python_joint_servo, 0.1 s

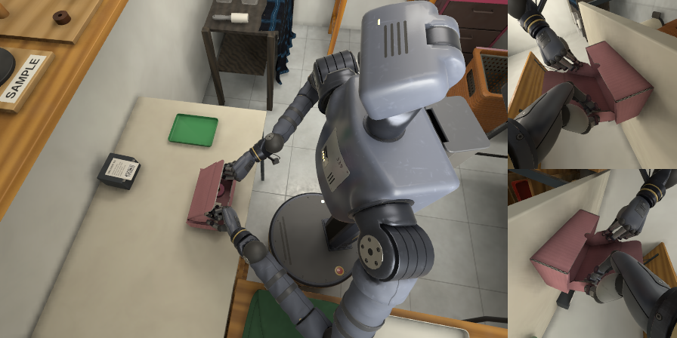R joints -15 42 -36 126 -39 -31 -11, 428 -166 115, 88 -29 -37, 32 95 0, 0, tips 14 34 124, 23 47 124, 6 48 125, -10 43 56, -22 42 51. L joints 18 37 -58 111 22 -16 -62, 480 10 115, 89 -24 -38, 26 97 -1, 0, tips 14 -36 124, 24 -49 125, 6 -52 124, -10 -43 56, -22 -42 51. Torso joints 764. Base. Camera 323 280 1031, -1 -43 -90, -99 12 -4
right.servo_j([-0.266, 0.730, -0.627, 2.206, -0.678, -0.536, -0.190])
right.gripper.move(0.000)
right.move_thumb(0.014, 0.034, 0.124)
right.move_index(0.023, 0.047, 0.124)
right.move_middle(0.006, 0.048, 0.125)
right.move_ring(-0.010, 0.043, 0.056)
right.move_little(-0.022, 0.042, 0.051)
left.servo_j([0.312, 0.652, -1.008, 1.936, 0.384, -0.271, -1.091])
left.gripper.move(0.000)
left.move_thumb(0.014, -0.036, 0.124)
left.move_index(0.024, -0.049, 0.125)
left.move_middle(0.006, -0.052, 0.124)
left.move_ring(-0.010, -0.043, 0.056)
left.move_little(-0.022, -0.042, 0.051)
torso.move(0.764)
base.move(0.000, 0.000, 0.000)

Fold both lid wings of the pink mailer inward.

right.servo_j([-0.261, 0.730, -0.630, 2.200, -0.671, -0.543, -0.195])
right.move_thumb(0.015, 0.047, 0.120)
right.move_index(0.022, 0.045, 0.123)
right.move_middle(0.006, 0.047, 0.124)
right.move_little(-0.021, 0.042, 0.051)
left.servo_j([0.315, 0.650, -1.011, 1.929, 0.383, -0.276, -1.096])
left.move_thumb(0.016, -0.045, 0.121)
left.move_index(0.022, -0.044, 0.123)
left.move_middle(0.006, -0.050, 0.123)
left.move_ring(-0.011, -0.043, 0.056)
